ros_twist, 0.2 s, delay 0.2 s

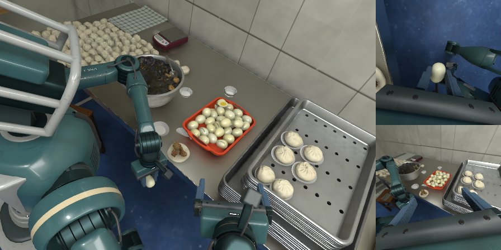R 330 -348 1183, 65 62 -45, 74 -66 17, 110. L 280 -89 833, -4 -7 -100, -100 1 4, 32. Base. Camera 74 -453 1651, 44 47 -76, 82 -57 12

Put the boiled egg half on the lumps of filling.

right_twist: {linear: {x: 0.000, y: 0.000, z: 0.000}, angular: {x: 0.00, y: 0.00, z: 0.00}}
right_gripper: {position: 0.110}
left_twist: {linear: {x: 0.157, y: 0.061, z: 0.083}, angular: {x: -0.01, y: 0.08, z: -0.04}}
left_gripper: {position: 0.032}
cmd_vel: {linear: {x: 0.000, y: 0.000}, angular: {z: 0.00}}
